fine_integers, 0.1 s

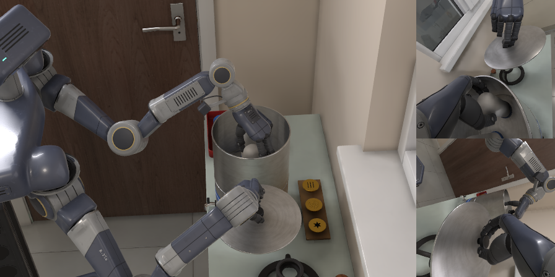R 527 -304 302, 50 2 -87, -4 100 0, 24, tips 15 27 124, 24 64 125, 6 66 125, -10 43 56, -22 41 51. L 591 -102 294, -1 1 -100, -50 87 1, 48, tips 16 -15 125, 23 -79 125, 6 -78 125, -9 -40 60, -21 -40 55. Base. Camera 161 -1295 1569, 18 70 -69, 95 -30 -5
52712,-30386,30192,-524,26160,120,2351,1488,2667,12428,2373,6433,12489,570,6603,12455,-1000,4287,5589,-2183,4135,5078,59052,-10230,29363,8110,-30325,-163,4848,1633,-1466,12453,2341,-7855,12495,573,-7772,12487,-938,-4046,6025,-2138,-4001,5456,0,0,0

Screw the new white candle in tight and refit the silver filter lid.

52685,-30367,30278,-525,26158,118,896,1424,4160,12033,2333,6070,12398,544,5680,12125,-1007,4247,5598,-2134,4117,5092,58991,-10228,29324,8125,-30300,-175,5682,1533,-1066,12354,2341,-8155,12495,571,-8212,12486,-938,-4046,6425,-2139,-3901,5856,3,0,-3
